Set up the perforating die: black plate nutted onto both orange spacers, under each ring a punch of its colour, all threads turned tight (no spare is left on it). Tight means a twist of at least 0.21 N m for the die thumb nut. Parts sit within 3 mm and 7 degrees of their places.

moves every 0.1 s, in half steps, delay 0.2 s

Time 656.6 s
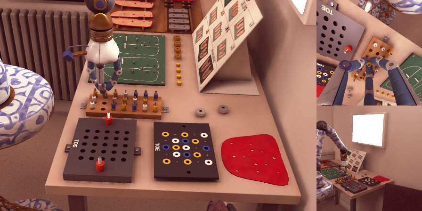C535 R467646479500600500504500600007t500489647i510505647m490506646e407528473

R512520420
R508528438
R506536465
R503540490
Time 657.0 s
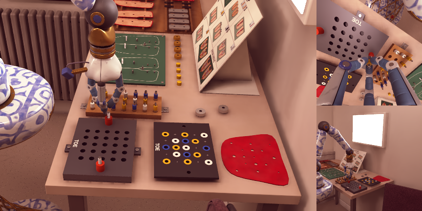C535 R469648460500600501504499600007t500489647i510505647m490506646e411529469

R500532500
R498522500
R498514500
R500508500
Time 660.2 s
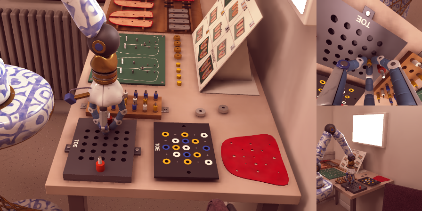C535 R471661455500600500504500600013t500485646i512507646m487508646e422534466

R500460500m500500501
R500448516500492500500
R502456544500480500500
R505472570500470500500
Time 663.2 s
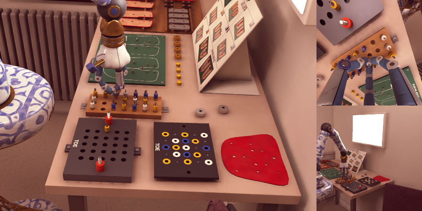C535 R473653489501600500456500590007t500488646i510506646m490505646e418532476

R529490410500538500500
R528498408500538500500
R528502408498536500500
R526510420498534500500
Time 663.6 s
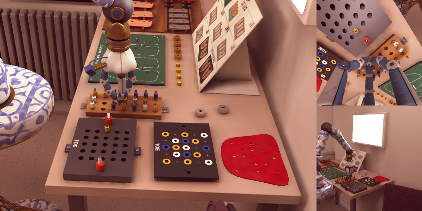C535 R478649471500600501480499598007t500488646i510506646m490506646e417531471

R520518437498530500500
R512526464498520500500
R504530487
R500526500500500498500
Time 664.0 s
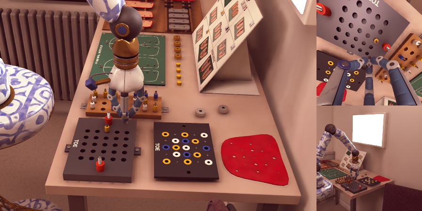C535 R483652456499600500504500600007t500488646i510506646m490505646e423534466

R500518500
R500510500
R500506500
hold
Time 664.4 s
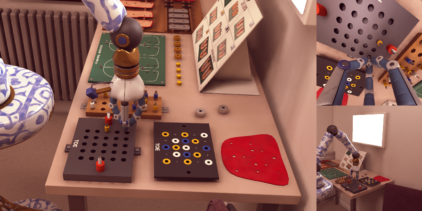C535 R484657455500600500505500600007t500488646i510506646m490506646e426536465

R498502500
hold
hold
R500498500
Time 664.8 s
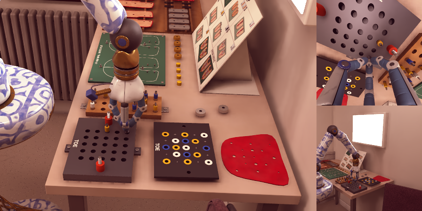C535 R484657455500600500505500600007t500488646i510506646m490506646e427536465

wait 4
R502496500
hold
R500500500
R500506500
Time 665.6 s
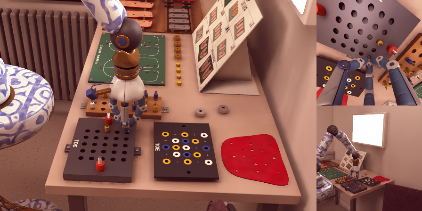C535 R484657455500600500505500600007t500488646i510506646m490506646e427536465

R500508500
R500510500
R500510500
R500512502i491494495
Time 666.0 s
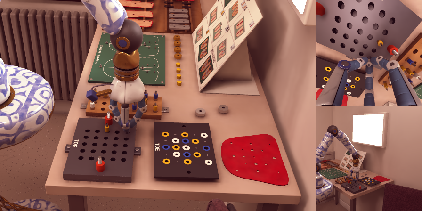C535 R484658455500600500505500600007t500488646i510506646m490506646e428537465

R500512502
R500508500
hold
hold
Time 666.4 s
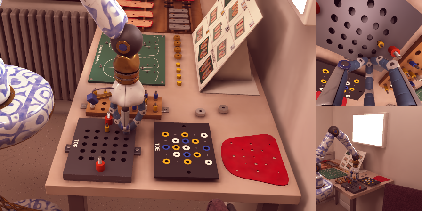C535 R484661455500600500505500600007t500488646i510505646m490506646e429538465

hold
Rt500504498i495497497m505497497
Rt500499500i499500500m501500500
Ri501500500m499500500
Rt500499500i502501500m499501500
Rt500498500m498501500
hold
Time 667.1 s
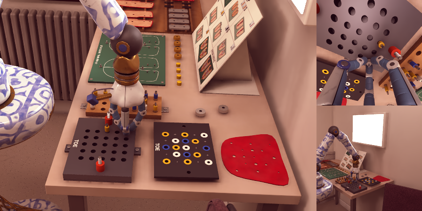C535 R484661455500600500505500600010t500486646i511506646m489506647e429538465

hold
Ri501501500m498501500
R498486500
R498460500
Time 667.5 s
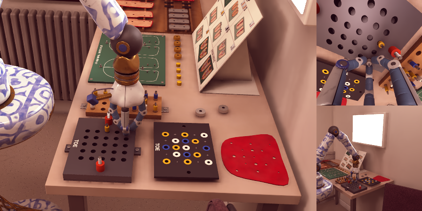C535 R484661455500600500505500600013t500485646i512507646m488507647e429538465

R502448518
R506456550
R512474579
R515490597i501501501
